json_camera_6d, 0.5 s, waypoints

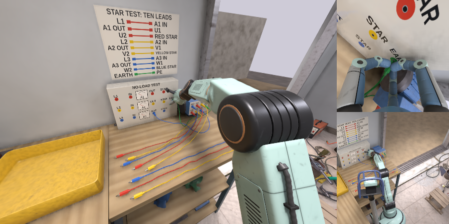R 40 -81 766, -30 9 95, 73 -62 29, 4, tips 0 -14 133, 2 1 128, -11 7 133. Base. Head -24 30. Camera 1307, 0 -86 -51
{"arm": {"position": [0.040, -0.081, 0.766], "rotation": [-0.618, -0.777, -0.117, 0.729, -0.622, 0.286], "gripper": 0.004, "thumb": [0.000, -0.014, 0.133], "index": [0.002, 0.001, 0.128], "middle": [-0.011, 0.007, 0.133]}, "base": [0.000, 0.000, 0.000], "head": [-0.420, 0.532]}

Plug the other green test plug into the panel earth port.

{"arm": {"position": [0.042, -0.075, 0.760], "rotation": [-0.647, -0.756, -0.095, 0.697, -0.638, 0.328], "gripper": 0.020, "thumb": [0.000, -0.020, 0.133], "index": [0.013, 0.008, 0.131], "middle": [-0.017, 0.010, 0.133]}, "base": [0.000, 0.000, 0.000], "head": [-0.419, 0.532]}
